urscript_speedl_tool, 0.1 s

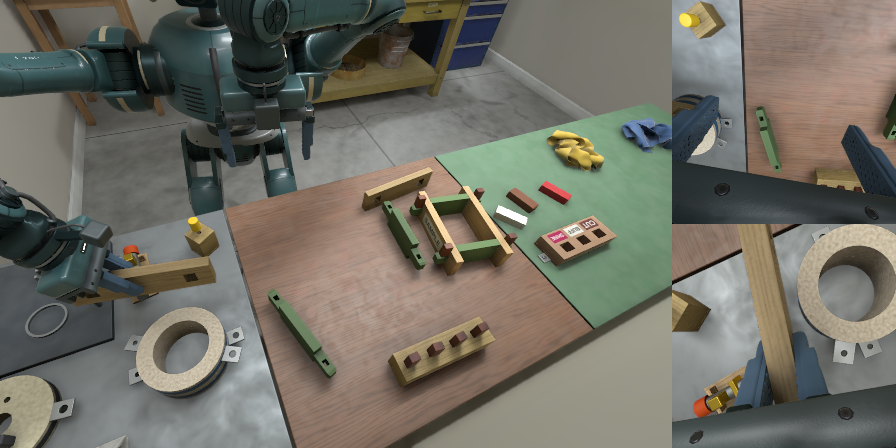R -293 494 252, 41 91 10, 24 0 -97, 17. L -81 343 415, 0 100 0, 97 0 25, 110. Base. Camera 634, 6 78 63, 100 -8 0

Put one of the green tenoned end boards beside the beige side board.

speedl(in_tool([0.041, -0.070, -0.040, 0.00, 0.00, 0.00]), a=5) # right
rq_move(254) # right
speedl(in_tool([-0.022, -0.001, 0.020, 0.00, 0.09, -0.44]), a=5) # left
rq_move(70) # left
set_base([0.000, 0.000, 0.00])
